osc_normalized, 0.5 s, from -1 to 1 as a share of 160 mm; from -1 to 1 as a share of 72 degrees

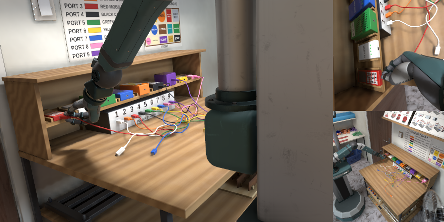R 73 790 903, -39 89 -22, 56 5 -83, 0, tips 20 42 124, 23 49 124, 8 56 125. Base. Camera -415 6 1117, 75 61 -25, 61 -78 -8

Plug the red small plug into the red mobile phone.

[-0.004, 0.021, 0.001, 0.000, 0.000, 0.000, 1.00, 0.000, 0.000, 0.000, 0.000, 0.000, 0.000, 0.000, 0.000, 0.000, 0.000, 0.000, 0.000]
